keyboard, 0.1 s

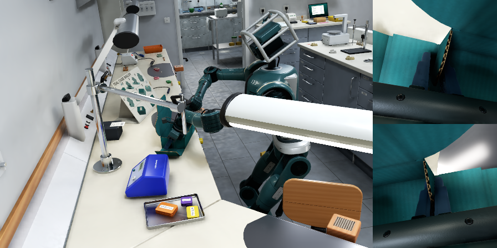R -135 817 1849, -62 78 12, 19 0 98, 2. L -170 821 1667, -54 83 12, 24 1 97, 15. Base. Camera 1715, -3 39 92, 100 8 0

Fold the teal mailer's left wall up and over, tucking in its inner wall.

R> x2 L> d1 r4 w4
